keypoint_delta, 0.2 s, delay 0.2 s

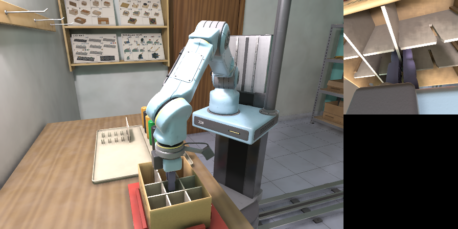R -8 343 448, 0 100 0, -28 0 96, 4. Camera 427, -1 33 94, 100 2 0

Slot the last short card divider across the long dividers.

R500497499504500486496500514
